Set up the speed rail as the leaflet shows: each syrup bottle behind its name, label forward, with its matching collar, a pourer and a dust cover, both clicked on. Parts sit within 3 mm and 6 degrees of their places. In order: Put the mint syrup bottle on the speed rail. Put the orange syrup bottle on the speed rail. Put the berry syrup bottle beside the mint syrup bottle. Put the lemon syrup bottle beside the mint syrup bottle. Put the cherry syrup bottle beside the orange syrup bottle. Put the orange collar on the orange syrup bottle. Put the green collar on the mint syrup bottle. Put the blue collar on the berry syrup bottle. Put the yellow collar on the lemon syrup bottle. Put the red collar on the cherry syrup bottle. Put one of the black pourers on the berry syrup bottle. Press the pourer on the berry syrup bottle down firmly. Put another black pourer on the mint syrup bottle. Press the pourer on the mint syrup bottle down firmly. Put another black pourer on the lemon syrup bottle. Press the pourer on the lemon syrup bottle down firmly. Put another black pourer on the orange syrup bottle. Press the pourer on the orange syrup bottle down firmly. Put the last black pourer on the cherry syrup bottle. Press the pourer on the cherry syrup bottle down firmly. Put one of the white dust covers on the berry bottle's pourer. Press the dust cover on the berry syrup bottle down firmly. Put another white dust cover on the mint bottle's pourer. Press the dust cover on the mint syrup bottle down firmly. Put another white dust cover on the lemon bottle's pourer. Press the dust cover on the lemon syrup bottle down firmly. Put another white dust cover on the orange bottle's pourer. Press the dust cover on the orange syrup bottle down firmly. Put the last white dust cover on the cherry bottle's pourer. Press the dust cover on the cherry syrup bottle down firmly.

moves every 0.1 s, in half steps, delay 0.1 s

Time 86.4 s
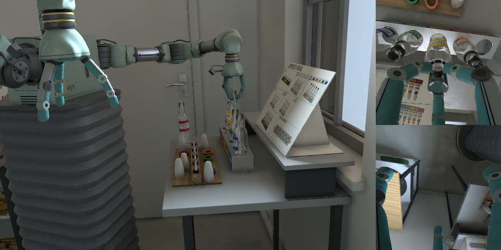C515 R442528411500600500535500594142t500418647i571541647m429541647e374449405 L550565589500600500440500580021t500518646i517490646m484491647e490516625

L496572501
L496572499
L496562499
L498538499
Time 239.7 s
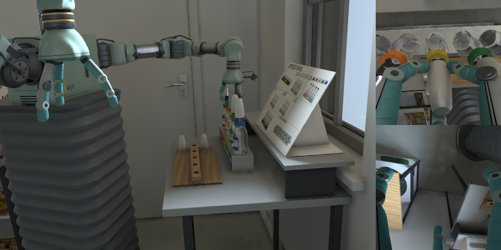C515 R442528411500600500535500594142t500418647i571541647m429541647e374449405 L549572589494600495547499412031t500524646i519488646m479488646e491509625

Lt500503500i503498500m497498500
Lt500508500i509495500m493496500
Lt500508500i509496500m493496500
hold
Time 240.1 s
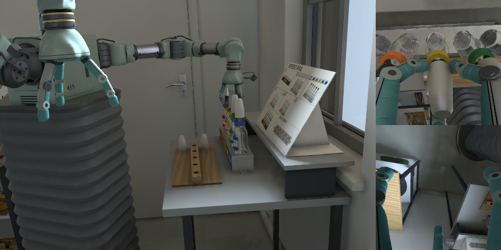C515 R442528411500600500535500594142t500418647i571541647m429541647e374449405 L549572589494600495547499412044t500531646i525484646m474485646e491510625

hold
Lm498499500
L496498499503500497500m499499501
L496498499508500490500
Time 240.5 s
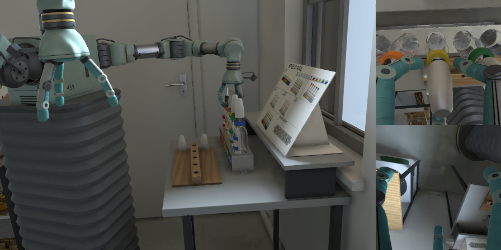C515 R442528411500600500535500594142t500418647i571541647m429541647e374449405 L549572589494600495547499412053t500535646i530483646m470483646e491510625

L494508498509500486500
L496524499
L496542499
L498552499
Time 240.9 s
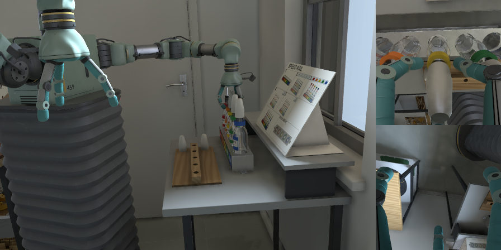C515 R442528411500600500535500594142t500418647i571541647m429541647e374449405 L549575589500600499547500412053t500535646i530483646m470482647e489511626

L498554499
L498552499
L496542499
L493536502502500501500t500500501
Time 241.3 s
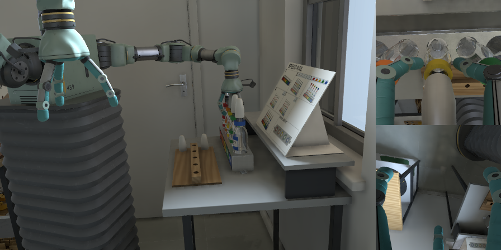C515 R441528411500600500535500594142t500418647i571541647m429541647e374449405 L549581588501600499547499412053t500535646i530483646m470482647e490514626

hold
hold
hold
hold
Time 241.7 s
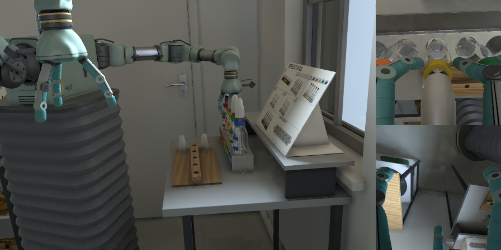C515 R441528410500600500535500594142t500418647i571541647m429541647e375449405 L549581588501600499547498412053t500535647i530483646m470482647e490514626

hold
L494516504
L494496504
L496462505
L496422505
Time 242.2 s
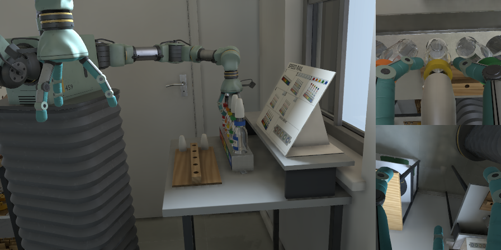C515 R442528410500600500535500594142t500418647i571541647m429541647e374449405 L549581588500600499547499412053t500535647i530483646m470482647e490514626

L492376506
L484346505501498498500t500497500i498501500m503502500
L470342509500484500500t500495499i496503499m505503499
L455358515500466500500t500498500i498501500m502501500
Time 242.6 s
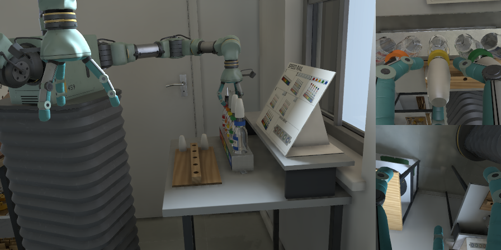C515 R442528411500600500535500594142t500418647i571541647m429541647e374449405 L549563589500600500547500412051t500533647i529483646m471483647e488504628

L436402523499440502500
L418450530500420500500t500501500
L401508537499406502500
L392556540499400502500
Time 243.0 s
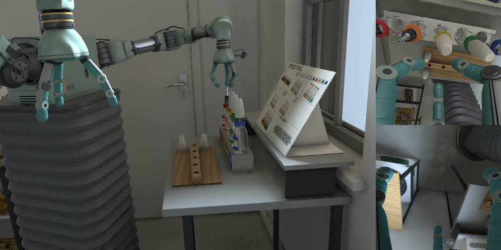C515 R442528411500600500535500594142t500418647i571541647m429541647e374449405 L539549592501600499572499431048t500532647i528484646m473484647e481501636

L394596539499398502500
L406622534500398500500
L424638525500410500500
L443648519500428500500
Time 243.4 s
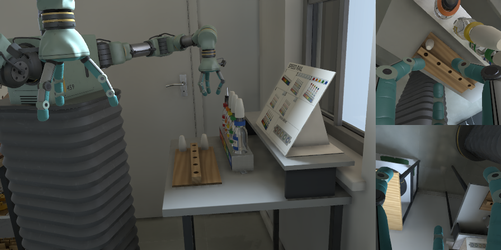C515 R442528411500600500535500594142t500418647i571541647m429541647e374449405 L524563598501600500597499478048t500532647i528484646m472484647e471509647

L460650512499454502500
L472648508
L482632504
L489612503
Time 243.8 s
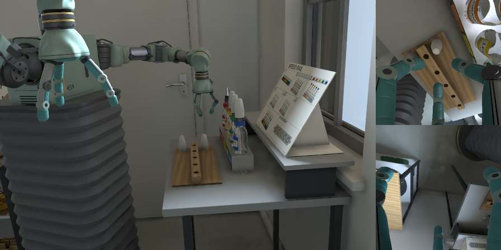C515 R442528411500600500535500594142t500418647i571541647m429541647e374449405 L518587600500600500600500503048t500532647i528484646m473484647e468516648

L493584502
L496562501
L498536499
hold
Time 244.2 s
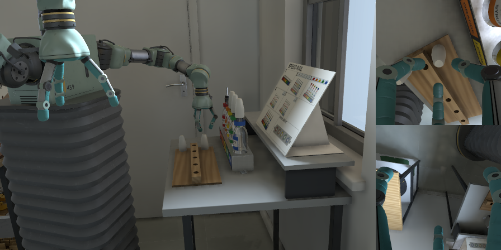C515 R442528411500600500535500594142t500418647i571541647m429541647e374449405 L517601600500600500600500504048t500532647i528484646m473484647e469520647

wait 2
L498498499
hold
L498504499
L498516499
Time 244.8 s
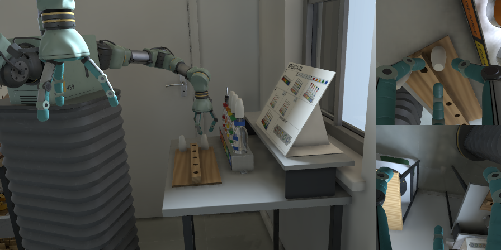C515 R442528411500600500535500594142t500418647i571541647m429541647e374449405 L517602600500600500600500503048t500532647i528484646m473484647e469520647

L498536499
L496556499
L496568499
L498572499
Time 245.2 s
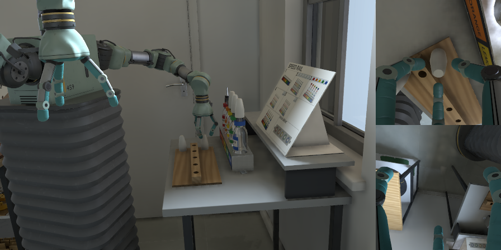C515 R442528411500600500535500594142t500418647i571541647m429541647e374449405 L517610600500600500600500503048t500532647i528484646m473484647e470523646

L498564499
L498552499
L496536499t500495500i496502500m504503500
hold
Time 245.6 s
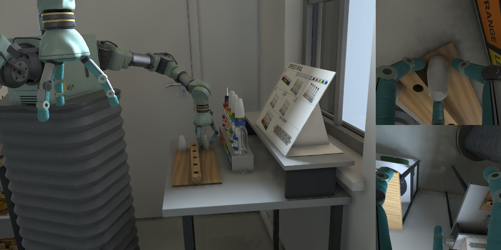C515 R442528411500600500535500594142t500418647i571541647m429541647e374449405 L517619600500600500600500503046t500531647i527484646m473484647e472527643

Lt500495500i496503500m505503500
Lt500495500i496503500m505503500
Lt500495500i496503500m505503500
Lt500495500i496502500m505503500
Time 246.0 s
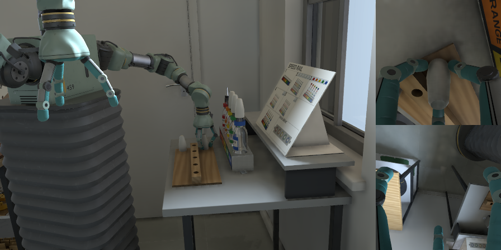C515 R442528411500600500535500594142t500418647i571541647m429541647e374449405 L517620600500600500600500503033t500524647i522487646m479488647e472528643

Lt500499500i499501500m502501500
Lt500496498i495503498m506503497
Lt500492496i490506495m511506494
Lt500489495i486508493m514508493
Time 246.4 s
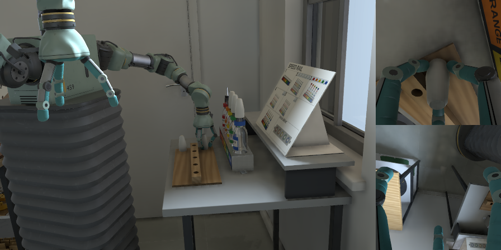C515 R442528411500600500535500594142t500418647i571541647m429541647e374449405 L517620600500600500600500503030t500523646i521488646m481489646e472528643

L497488501
L498472499
L500444500
L500412500
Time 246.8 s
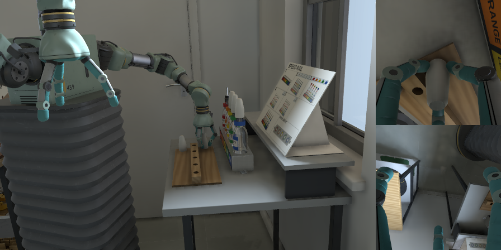C515 R442528411500600500535500594142t500418647i571541647m429541647e374449405 L517618600500600500600500503029t500522646i521488646m481489646e472526644

L501382503
L503356503
L508340503
L513332504
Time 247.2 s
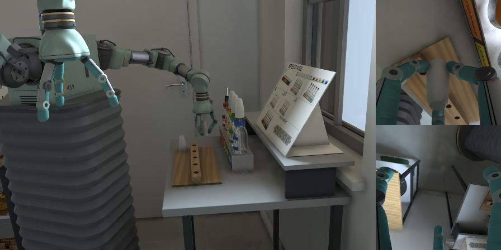C515 R442528411500600500535500594142t500418647i571541647m429541647e374449405 L518598600500600500600500503029t500522646i521488646m481489646e469519648

L523332508
Re506502500 L536334512e513452494
L554342516
L575354521
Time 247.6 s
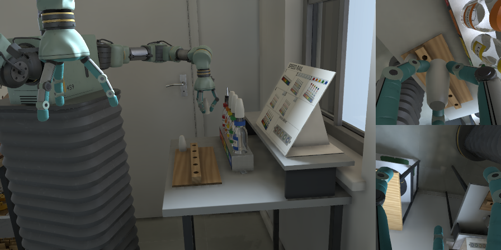C515 R442528411500600500535500594142t500418647i571541647m429541647e374449405 L523572602500600499600500503029t500522646i521488646m481489646e469512648

L592370526
L606392529
L608416530
L600440529
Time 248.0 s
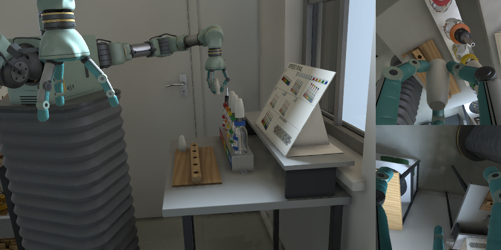C515 R442528411500600500535500594142t500418647i571541647m429541647e374449405 L539554606499600499600501504029t500522646i521488646m481489646e477505641

L578468524
L551496517
L527510509i486506494m512509494
L511512504
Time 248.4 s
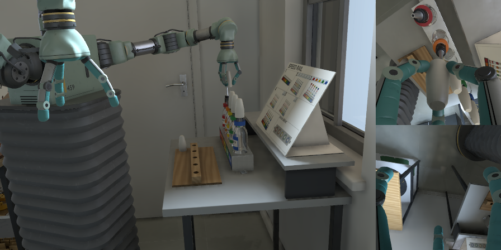C515 R442528411500600500535500594142t500418647i571541647m429541647e374449405 L549552609499600499600501504029t500522646i521488646m481489646e484503634

hold
L498500499501500498500
hold
hold
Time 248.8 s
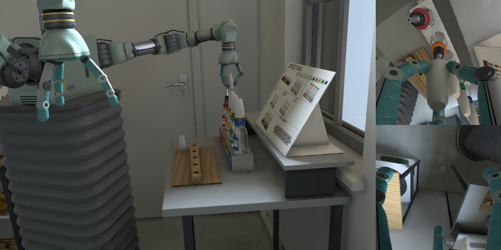C515 R442528411500600500535500594142t500418647i571541647m429541647e374449405 L550553610500600500600500503029t500522646i520488646m480490646e484503634

Li488508494m513507494
L498500499
L499514497
L497534497
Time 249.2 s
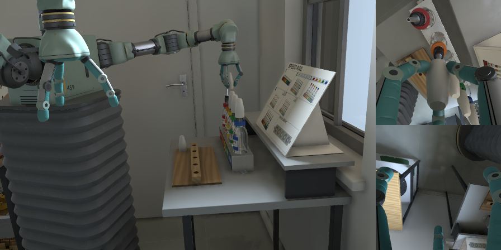C515 R442528411500600500535500594142t500418647i571541647m429541647e374449405 L550553610500600500600500503029t500522646i520488646m481489646e484504634

L497558495
L497574497
L498572499
L498562499
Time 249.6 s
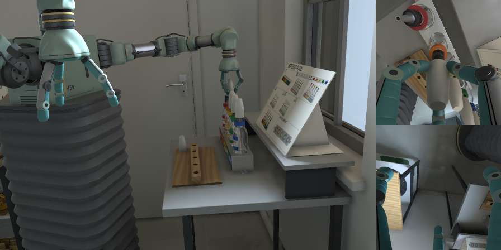C515 R442528411500600500535500594142t500418647i571541647m429541647e374449405 L550563609500600500600500503029t500522646i520488646m481489646e484509634

L496548501
L496540501
hold
L496512499
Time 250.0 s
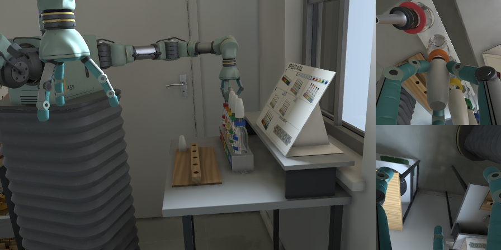C515 R442528411500600500535500594142t500418647i571541647m429541647e374449405 L550571609500600500600500503029t500522646i520488646m481489646e484512634

hold
hold
L498502499
hold
Lt500495498i493504497m506504497
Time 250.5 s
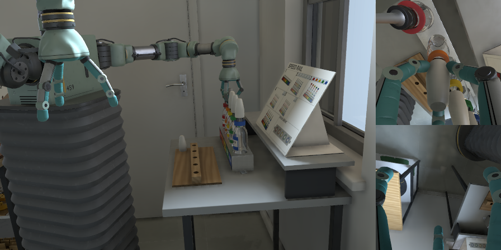C515 R442528411500600500535500594142t500418647i571541647m429541647e374449405 L550571609500600500600500504030t500523646i521488646m481489646e484512634

Lt500501500i499500500m500501500
Lt500502500i501499500m499499500
Lt500503500i502499500m498499500
Lt500503500i503498500m497498500
Lt500507500i507496500m492495500
Lt500508500i507496500m491495500
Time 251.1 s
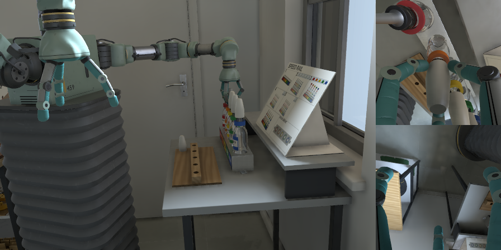C515 R442528411500600500535500594142t500418647i571541647m429541647e374449405 L550572609500600500600500503037t500527646i524487646m478487646e484512634

Lt500507500
hold
Li501499501
L498508499
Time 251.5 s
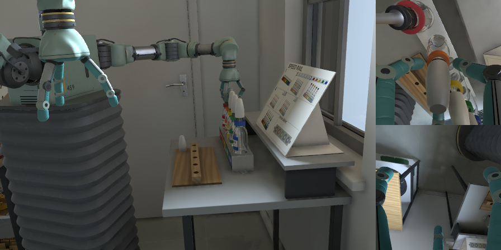C515 R442528411500600500535500594142t500418647i571541647m429541647e374449405 L550572609500600500600500503053t500535646i530483646m470483646e484512634

L498526499
L498544499
L498556499
L496558501
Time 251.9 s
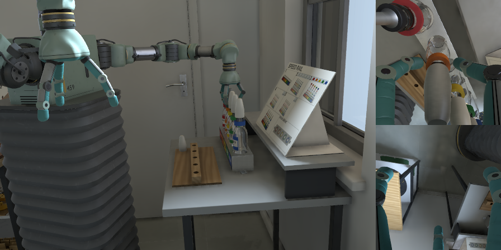C515 R442528411500600500535500594142t500418647i571541647m429541647e374449405 L550577609500600500600500503053t500535646i530483647m470483646e484515634

L496556499
L496542499
L496534501
hold
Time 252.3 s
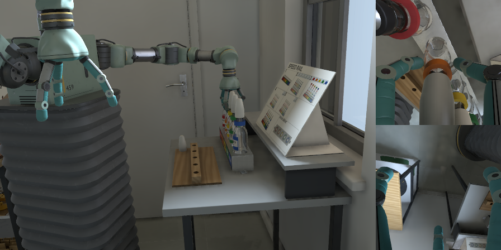C515 R441528410500600500535500594142t500418647i571541647m429541647e374449405 L550581609501600499600499504053t500535646i530483647m470483646e484517634

hold
hold
hold
L494520504
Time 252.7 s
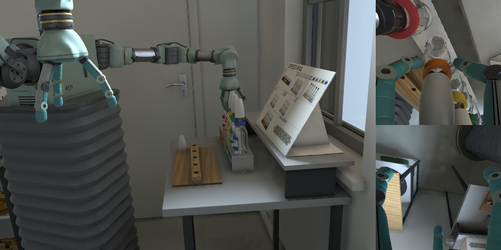C515 R441528410500600500535500594142t500418647i571541647m429541647e375449405 L550581609501600499600499504053t500535646i530483647m470483646e484517633

L494510504
L496498507
L496490507t500497501i496502500m503501501
L496490507t500496501i495503500m504502501
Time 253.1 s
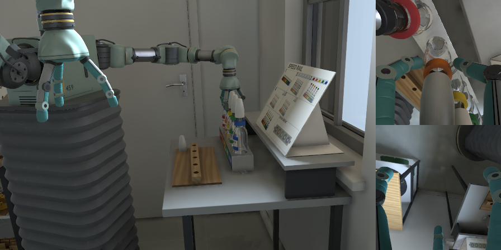C515 R442528410500600500535500594142t500418647i571541647m429541647e374449405 L550581609500600499600500504052t500534646i529483647m470483646e484516634

Lt500496500i495503500m504502500
Lt500494500i495503500m505503500
Lt500494500i495503500m505503500
L496494499t500495500i495503500m505503500
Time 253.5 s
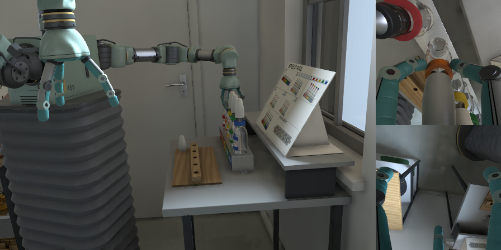C515 R442528411500600500535500594142t500418647i571541647m429541647e374449405 L550580610500600500600500503040t500528647i524486647m475485647e483516634

Lt500498499i497502499m503502499
Lt500495498i493504497m507504497
Lt500496499i495503498m505503498
Lt500499500i499501500m501501500
Lt500501501i501499501m499499501
